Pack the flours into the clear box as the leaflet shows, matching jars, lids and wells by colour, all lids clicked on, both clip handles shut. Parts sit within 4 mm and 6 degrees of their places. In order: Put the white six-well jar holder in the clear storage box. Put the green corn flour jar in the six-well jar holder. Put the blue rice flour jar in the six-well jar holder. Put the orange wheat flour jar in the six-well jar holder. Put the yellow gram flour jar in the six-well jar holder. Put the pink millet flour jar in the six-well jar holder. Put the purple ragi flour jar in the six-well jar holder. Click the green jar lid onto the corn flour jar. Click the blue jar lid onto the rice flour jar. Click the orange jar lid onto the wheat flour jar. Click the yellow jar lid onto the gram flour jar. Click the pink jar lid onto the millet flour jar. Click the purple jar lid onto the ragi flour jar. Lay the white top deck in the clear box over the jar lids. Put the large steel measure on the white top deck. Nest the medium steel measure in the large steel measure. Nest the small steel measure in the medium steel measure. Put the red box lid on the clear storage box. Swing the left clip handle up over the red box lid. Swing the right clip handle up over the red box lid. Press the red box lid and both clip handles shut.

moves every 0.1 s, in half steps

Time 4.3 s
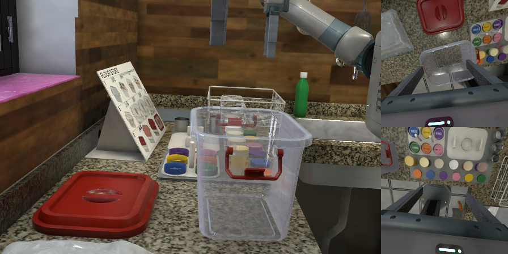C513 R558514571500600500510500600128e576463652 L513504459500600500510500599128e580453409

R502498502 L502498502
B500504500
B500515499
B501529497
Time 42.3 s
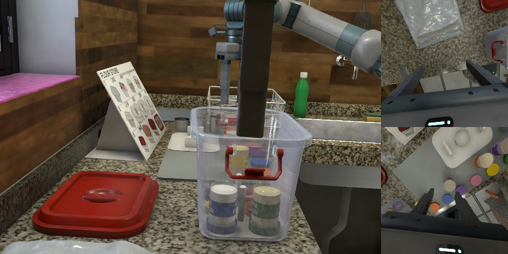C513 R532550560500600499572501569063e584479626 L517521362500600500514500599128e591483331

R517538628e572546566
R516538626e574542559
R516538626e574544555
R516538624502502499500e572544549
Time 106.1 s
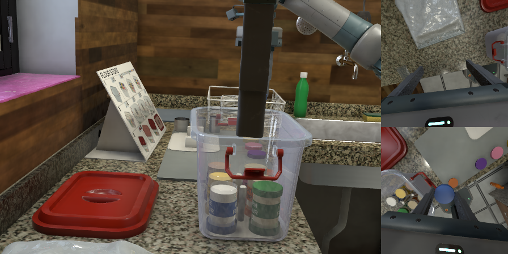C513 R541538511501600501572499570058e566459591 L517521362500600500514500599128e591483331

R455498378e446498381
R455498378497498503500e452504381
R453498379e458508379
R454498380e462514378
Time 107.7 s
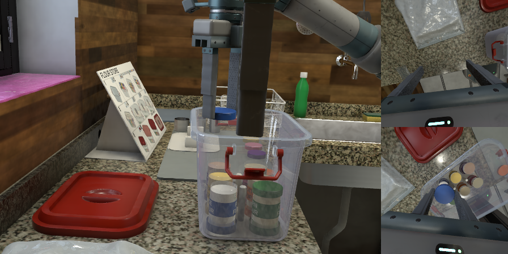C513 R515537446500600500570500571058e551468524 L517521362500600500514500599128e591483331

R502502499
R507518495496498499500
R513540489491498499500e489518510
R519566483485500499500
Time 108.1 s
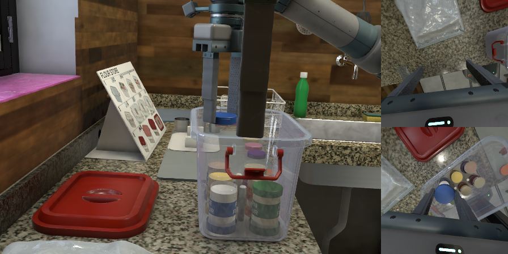C513 R516540445500600498570502572058e550469525 L517521362500600500514500599128e591483331

R521584480481500500500
R518590490478500499500
R513586502479500501500
R507576508485500501500
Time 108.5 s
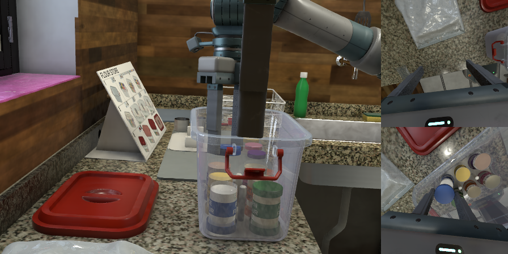C513 R519556442500599486570510571058e546477532 L517521362500600500514500599128e591483331

R505566507492500501500
R503556503
R503546501
R503532501
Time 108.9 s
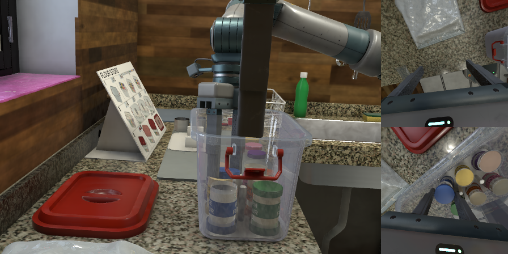C513 R519567443500599483570512571058e543483535 L517521362500600500514500599128e591483331

R503518501
R504508499
R504502494
R504498492502500499500
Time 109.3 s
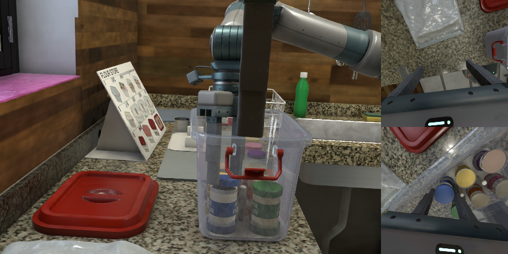C513 R519570443500598483570512571058e543485534 L517521362500600500514500599128e591483331

R501498491504500501500
R502500495513500500500e508496457
R501504497520500502500
R502506499523500500500
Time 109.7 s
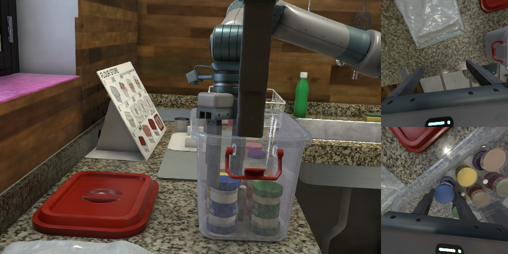C513 R519570441500599489570507571058e544484528 L517521362500600500514500599128e591483331

R503506501523500500500
R502506506
R501506510507500502500
R501508510
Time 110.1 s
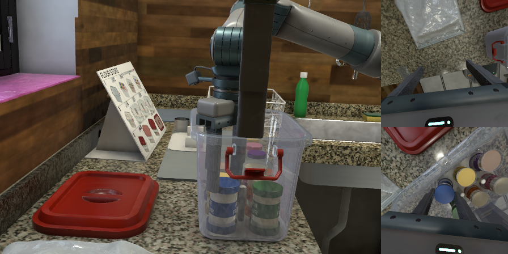C513 R519572442500600500570500572058e546484521 L517521362500600500514500599128e591483331

R502510506
R503522503
R503530501
R503532501
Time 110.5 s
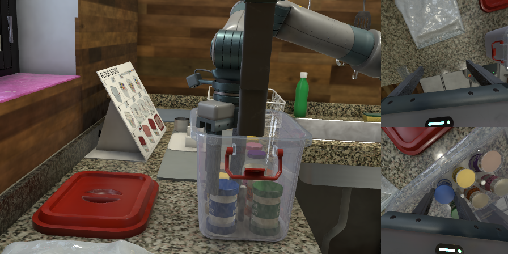C513 R519573442500600500570500572058e545485521 L518520362500600500514500599128e591483331

R503528501
R503516501
R503502501
R503500501
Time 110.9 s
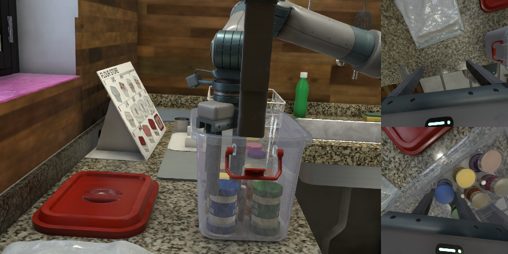C513 R519573442500600500570500572058e545485521 L517521362500600500514500599128e591483332

hold
hold
hold
hold
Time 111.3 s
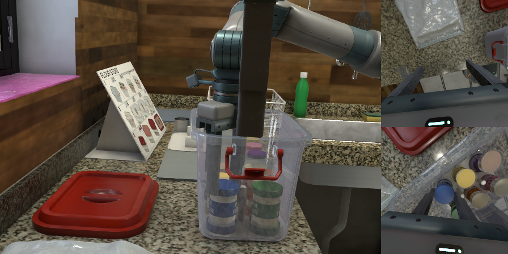C513 R519573442500600500570500572058e545485521 L517521362500600500514500599128e591483331

R503500503500500500510
R503500503500500500508
hold
hold
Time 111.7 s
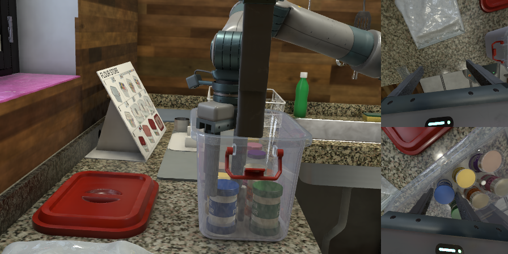C513 R519573442500600500570500572066e545485521 L517521362500600500514500599128e591483331

R503492501
R503470501
R503442501
R503410501
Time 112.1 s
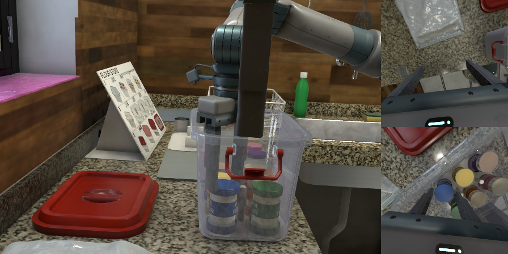C513 R519569442500600500570500572066e546483521 L517521362500600500514500599128e591483331

R503386501e520446497
R503372503e526438495
R507372508e525440500
R516384533e521440524
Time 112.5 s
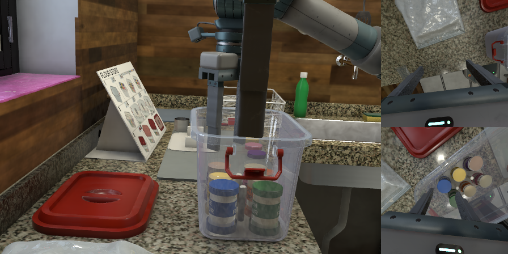C513 R519551442500600500570500572066e550471522 L517521362500600500514500599128e591483331

R527404560500502500500
R540438590
R548470608
R552490619499502498500
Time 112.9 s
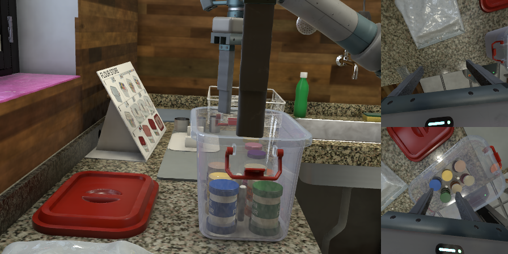C513 R525535456499600500570501571066e553461537 L517521362500600500514500599128e591483331

R553498621e512478621
R553500621501502497500e520480618
R555500621e525482614
R555500623502502499500
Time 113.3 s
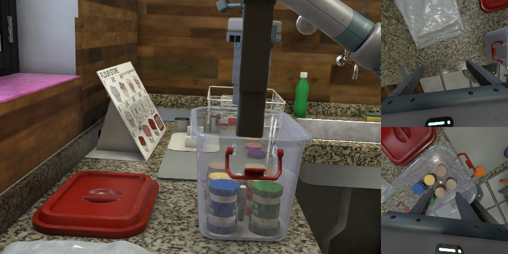C513 R534535477499600500571501571066e556457559 L517521362500600500514500599128e591483331

R555500623
R554502623501502497500
R554502623501504497500e542502615
R554504623e550504614
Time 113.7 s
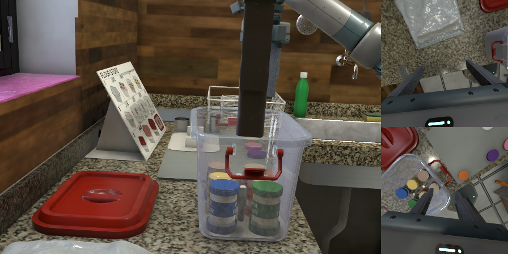C513 R543535499499600500572501569066e563456581 L517521362500600500514500599128e591483331

R555510621e553510611
R551530609e544524601
R544556595501502497500e530538587
R529590564e502550554
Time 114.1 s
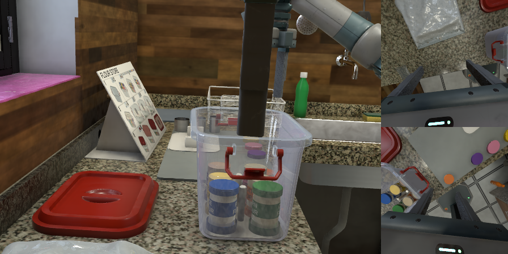C513 R551538516499600500573501569066e572459600 L517521362500600500514500599128e591483331

R515612531e476558523
R505624509e458564500
R503628501e452568491
R503626501e454572489
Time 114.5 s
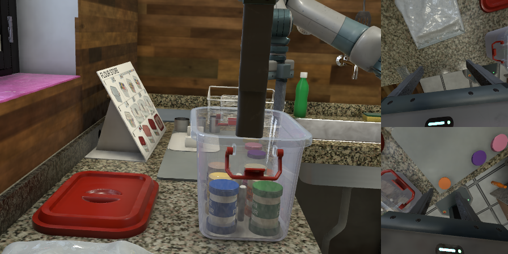C513 R553561522501600500573499568066e567470602 L517521362500600500514500599128e591483331

R505622502e456574490
R505602502499500503500e465564491
R503576501
R503544501
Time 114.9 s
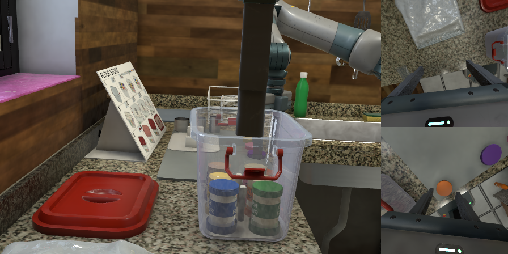C513 R553580522500600500573500568066e560481601 L517521362500600500514500599128e591483331

hold
hold
hold
R501518502500500500510
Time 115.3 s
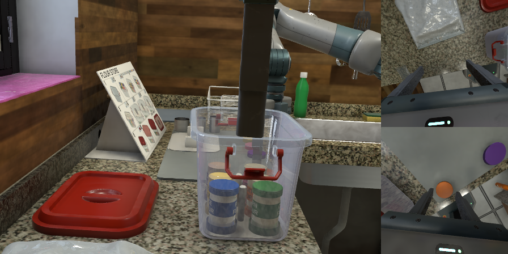C513 R553583522500600500573500568066e559483601 L517521362500600500514500599128e591483331

R501540502
R501554502
R501550502
R503532501
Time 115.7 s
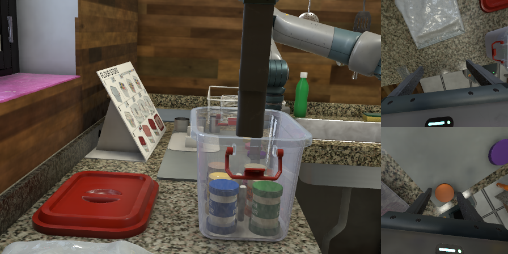C513 R553591522500600500573500568076e557489600 L517521362500600500514500599128e591483331

hold
hold
hold
hold
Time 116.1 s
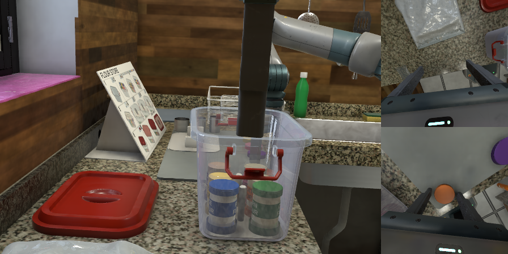C513 R553593522500600500573500568076e556491600 L517521362500600500514500599128e591483331

R501500502500500500460
R501500502500500500460
R503498501500500500460
R503498501500500500490
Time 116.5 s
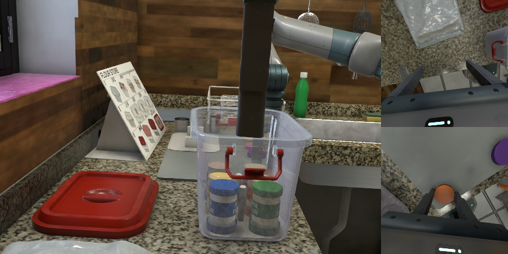C513 R553593522500600500573500568058e556491600 L517521362500600500514500599128e591483331

R503494501500500500490
R503474501500500500490e506476500
R503446501
R503414501
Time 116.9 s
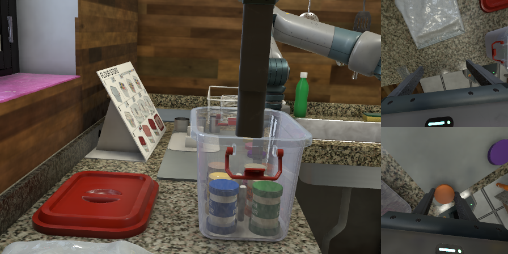C513 R553587522500600500573500568058e557487600 L517521362500600500514500599128e591483331

R503392501
R503378501e539424514
R503374503e542422511
R503374501e544426510
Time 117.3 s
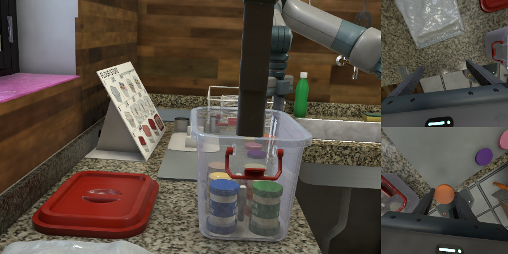C513 R553566522500600500573500568058e564474602 L517521362500600500514500599128e591483331

R503376501e543434508
R502376499e540440505
R499380492e534442494
R491404463e506450464
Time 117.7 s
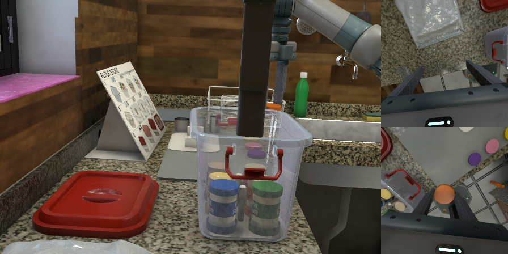C513 R553544521500600500573500568058e572462603 L517521362500600500514500599128e591483331

R481434428500498500500e478462429
R471464400e455474401
R467484387500496500500e447484389
R467494382e448492387
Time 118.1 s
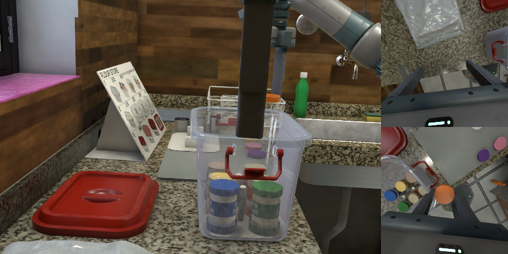C513 R548537506501600501572499569058e566456588 L517521362500600500514500599128e591483331

R467498382e452498386
R467498382497498503500e458502385
R467498382497496503500e464506383
R468498384e468510384
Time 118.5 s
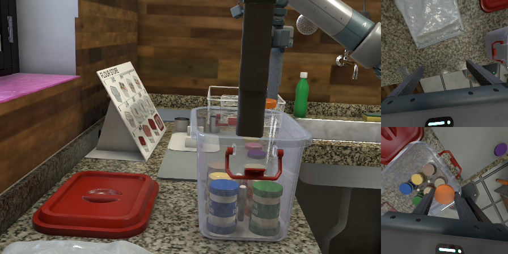C513 R541537482501600501571499571058e559455567 L517521362500600500514500599128e591483331

R469498388e473514387
R476498407498498501500e480514405
R482498430
R491496463
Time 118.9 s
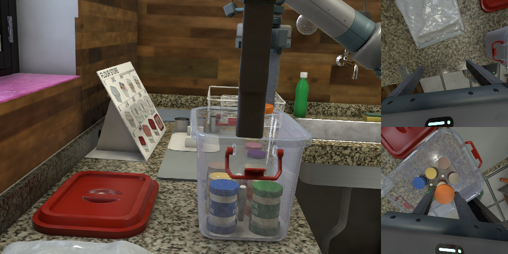C513 R537537466501600500570499571058e555457549 L517521362500600500514500599128e591483331

R497498486
hold
hold
hold
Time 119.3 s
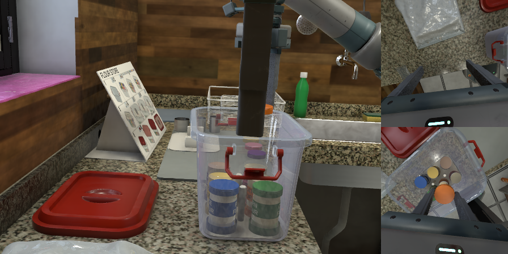C513 R536537465500600500570500571058e555458548 L517521362500600500514500599128e591483331

R507516495496500501500
R513540489492500501500
R519568483485500501500
R521584482479500501500
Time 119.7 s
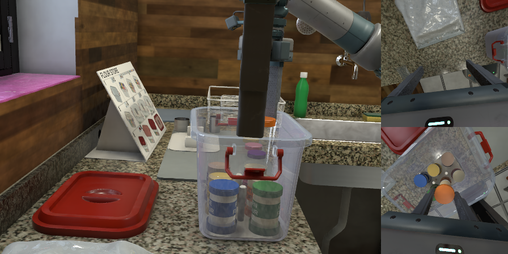C513 R538545462500600494570504571058e553461549 L517521362500600500514500599128e591483331

R518590492478500499500e473554531
R511586502480498498500
R507576508485500499500
R505568507492500501500
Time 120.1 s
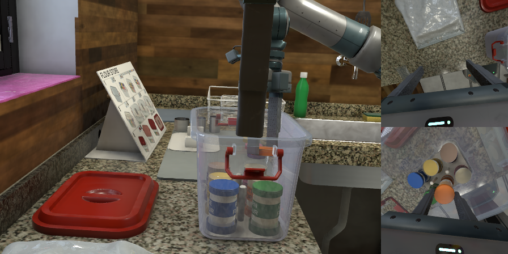C513 R540561462500599483570512571058e548470555 L517521362500600500514500599128e591483331

R503556503
R503546501
R503532501
R503518501
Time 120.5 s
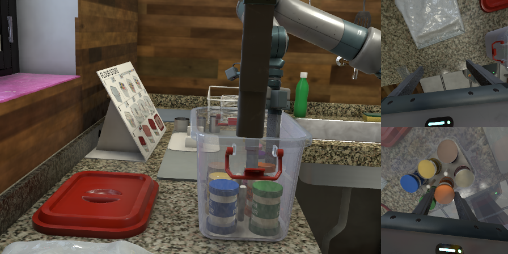C513 R540569462500599483570512570058e546475555 L517521362500600500514500599128e591483331

R501506497
R502502493
R503500490502500499500
R503500490504500501500
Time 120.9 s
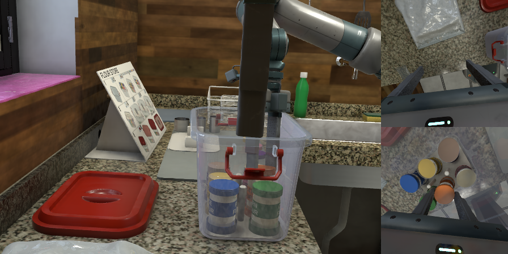C513 R540570461500599483570512571058e546476553 L517521362500600500514500599128e591483331

R502502495513500500500
R502504499520500502500
R503504501523500500500e505486430
R501504502522500501500
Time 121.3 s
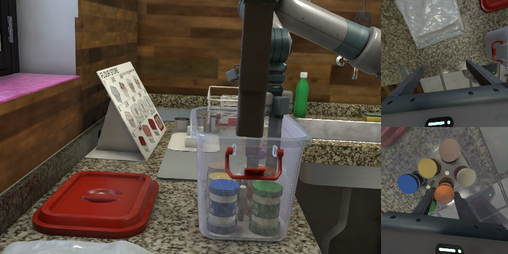C513 R540571460500600495570503571058e546474545 L517521362500600500514500599128e591483331

R502506506515500501500
R503508509
R501508510
R502512506
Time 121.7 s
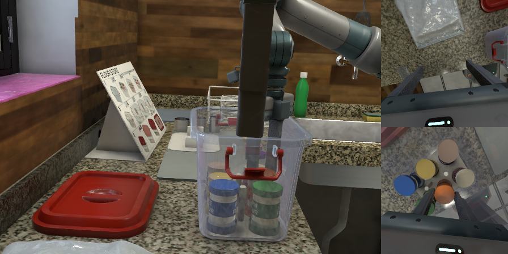C513 R540572461500600500570500572058e547473540 L517521362500600500514500599128e591483331

R501522504
R503532501
R503532501
R501528502
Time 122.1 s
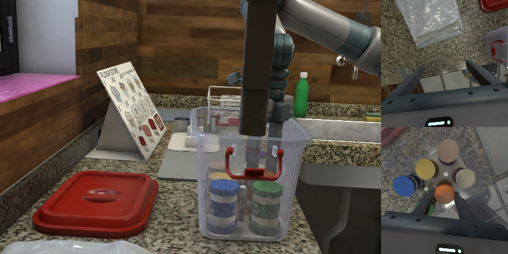C513 R540573461499600500570500572058e546474540 L518520362500600500514500599128e591483331

R501516502
R501502504
R503500503
hold
